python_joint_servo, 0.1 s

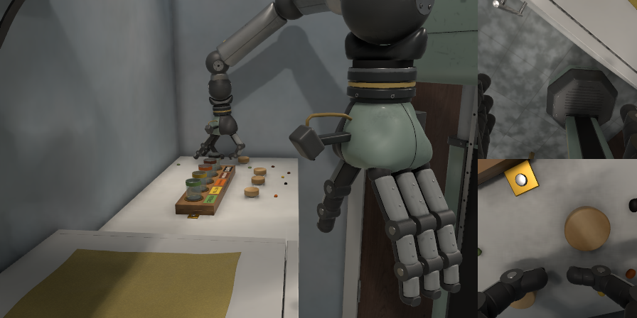R joints 62 100 -104 78 -54 13 121, 196 -726 19, -6 2 -100, 64 -76 -6, 17, tips 0 -18 129, 23 103 129, 0 16 130, -23 101 131. L joints 107 47 -114 124 -75 4 -105, 432 219 169, 0 0 -100, 0 -100 0, 126, tips 0 76 145, 23 -74 147, 0 -74 147, -23 -74 147. Torso joints 733. Base. Camera 711 522 360, -40 -88 -25, -91 41 -2
right.servo_j([1.091, 1.754, -1.816, 1.365, -0.945, 0.220, 2.103])
right.gripper.move(0.017)
right.move_thumb(0.000, -0.018, 0.129)
right.move_index(0.023, 0.103, 0.129)
right.move_middle(0.000, 0.016, 0.130)
right.move_ring(-0.023, 0.101, 0.131)
left.servo_j([1.874, 0.823, -1.984, 2.162, -1.301, 0.067, -1.836])
left.gripper.move(0.126)
left.move_thumb(0.000, 0.076, 0.145)
left.move_index(0.023, -0.074, 0.147)
left.move_middle(0.000, -0.074, 0.147)
left.move_ring(-0.023, -0.074, 0.147)
torso.move(0.733)
base.move(0.000, 0.000, 0.000)

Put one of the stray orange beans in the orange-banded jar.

right.servo_j([1.084, 1.686, -1.775, 1.265, -0.980, 0.147, 2.095])
right.gripper.move(0.016)
right.move_thumb(0.000, -0.017, 0.129)
right.move_ring(-0.023, 0.103, 0.129)
left.servo_j([1.874, 0.821, -1.984, 2.160, -1.301, 0.068, -1.836])
